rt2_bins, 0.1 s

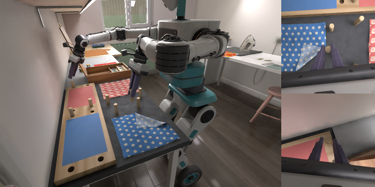R 706 -309 121, 46 -18 -87, -36 -93 1, 32. L 378 95 121, 31 5 -95, 17 -98 0, 18. Base. Camera 523 722 475, -26 -84 -49, -95 31 -3

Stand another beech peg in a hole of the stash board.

0 116 136 129 126 130 142 163 141 140 132 128 128 131 226 128 128 128
